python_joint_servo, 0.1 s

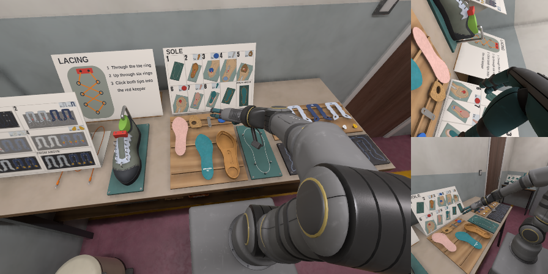R joints 10 -13 -6 140 -98 -46 24, 433 29 177, 62 -1 -79, 31 92 23, 81, tips 13 -10 103, 18 89 104, 3 90 105. Torso joints 504. Base. Camera 12 150 647, 59 -7 -80, -12 -99 0
arm.servo_j([0.183, -0.221, -0.109, 2.436, -1.718, -0.796, 0.424])
arm.gripper.move(0.081)
arm.move_thumb(0.013, -0.010, 0.103)
arm.move_index(0.018, 0.089, 0.104)
arm.move_middle(0.003, 0.090, 0.105)
torso.move(0.504)
base.move(0.000, 0.000, 0.000)

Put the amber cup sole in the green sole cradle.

arm.servo_j([0.243, -0.163, -0.107, 2.418, -2.018, -0.918, 0.414])
